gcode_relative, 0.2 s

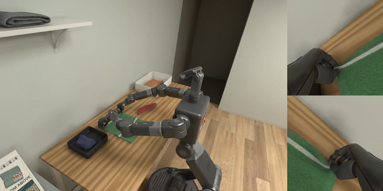R 701 -120 30, 4 0 -100, 100 4 4, 0, tips 20 47 121, 31 56 125, 4 56 125, -13 52 122, -28 54 110. L 691 142 29, 5 0 -100, -100 -4 -5, 0, tips 18 -47 121, 20 -62 126, 4 -54 123, -13 -52 122, -28 -53 109. Base. Camera -149 1010 1052, 40 -76 -50, -87 -49 5

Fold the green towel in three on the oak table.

T1 G91 G1 X-7.0 Y-1.2 Z18.1 A0.3 B-1.2 C0.3 S0.0
T1 M100 (little) -0.1 -0.9 0.0
T2 G91 G1 X-6.7 Y0.2 Z18.0 A0.2 B-0.8 C-0.1 S0.0
